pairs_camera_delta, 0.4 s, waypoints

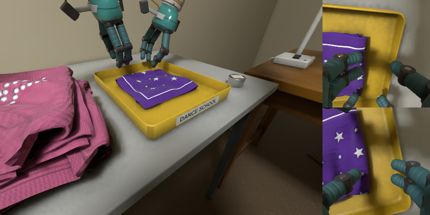R -35 -158 437, -41 80 44, -49 -60 64, 40, tips 0 -29 145, 12 28 147, -12 28 147. L -121 -139 374, 1 68 73, -65 -55 53, 37, tips 0 28 146, 12 -27 147, -12 -26 146. Base. Head -37 34. Camera 174, 0 -82 -57

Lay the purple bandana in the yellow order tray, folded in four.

R: position x=-1 y=-5 z=-10 rotation rx=+1.0 ry=+2.1 rz=-2.5 grip=-1 thumb thumb_x=+0 thumb_y=+0 thumb_z=+1 index index_x=+0 index_y=+0 index_z=+0 middle middle_x=+0 middle_y=+0 middle_z=+0 | L: position x=-13 y=-31 z=-50 rotation rx=-2.3 ry=+1.9 rz=-0.3 grip=+3 thumb thumb_x=+0 thumb_y=+2 thumb_z=+0 index index_x=+0 index_y=-1 index_z=+0 middle middle_x=+0 middle_y=-2 middle_z=+0 | base forward=+0 left=+0 turn_left=+0.0
